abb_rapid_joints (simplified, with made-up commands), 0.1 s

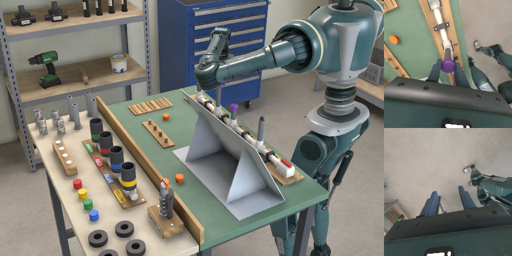R joints 92 97 -111 133 -103 77 -37, 269 -380 151, -1 0 -100, -96 27 1, 50. L joints 60 47 -65 112 72 -99 14, 422 202 176, 1 0 -100, -70 -71 0, 30. Torso joints 489. Base. Camera -743 1464 997, 62 -59 -52, -69 -73 1
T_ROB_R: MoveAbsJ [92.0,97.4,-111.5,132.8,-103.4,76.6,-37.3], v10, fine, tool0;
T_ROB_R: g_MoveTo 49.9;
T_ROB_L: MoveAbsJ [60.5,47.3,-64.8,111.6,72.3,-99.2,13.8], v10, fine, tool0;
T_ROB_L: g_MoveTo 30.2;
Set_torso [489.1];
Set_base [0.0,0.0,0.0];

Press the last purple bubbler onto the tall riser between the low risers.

T_ROB_L: MoveAbsJ [60.1,47.1,-65.2,111.2,71.9,-98.9,13.7], v30, fine, tool0;
T_ROB_L: g_MoveTo 0.2;
Set_base [-0.2,0.0,0.0];
